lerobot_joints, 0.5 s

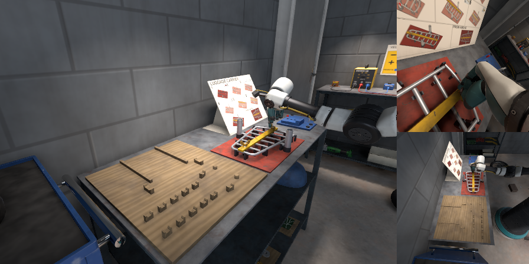R joints 50 47 49 0 -84 59, 450 -736 59, 0 1 -100, -2 -100 -1, 0, tips 21 44 80, 18 44 123, 6 43 74, -10 41 66, -22 38 60. Torso joints 282. Base. Camera 585 263 393, 21 -91 -36, -98 -22 -2
{"j1.pos": 50.1, "j2.pos": 47.4, "j3.pos": 49.4, "j4.pos": 0.4, "j5.pos": -84.4, "j6.pos": 59.2, "grip.pos": 0, "thumb_x.pos": 20.9, "thumb_y.pos": 44.0, "thumb_z.pos": 80.2, "index_x.pos": 17.9, "index_y.pos": 43.9, "index_z.pos": 122.6, "middle_x.pos": 6.1, "middle_y.pos": 43.4, "middle_z.pos": 74.3, "ring_x.pos": -10.3, "ring_y.pos": 40.6, "ring_z.pos": 66.4, "little_x.pos": -22.5, "little_y.pos": 38.5, "little_z.pos": 60.1, "t1.pos": 281.6, "forward.pos": 0.0, "left.pos": 0.0, "turn_left.pos": 0.0}

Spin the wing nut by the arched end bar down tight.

{"j1.pos": 35.2, "j2.pos": 54.2, "j3.pos": 66.0, "j4.pos": 11.6, "j5.pos": -90.7, "j6.pos": 66.1, "grip.pos": 0, "thumb_x.pos": 20.9, "thumb_y.pos": 44.1, "thumb_z.pos": 79.9, "index_x.pos": 16.5, "index_y.pos": 51.3, "index_z.pos": 125.2, "middle_x.pos": 6.1, "middle_y.pos": 43.4, "middle_z.pos": 74.2, "ring_x.pos": -10.3, "ring_y.pos": 40.6, "ring_z.pos": 66.3, "little_x.pos": -22.4, "little_y.pos": 38.5, "little_z.pos": 60.1, "t1.pos": 281.6, "forward.pos": 0.0, "left.pos": 0.0, "turn_left.pos": 0.0}
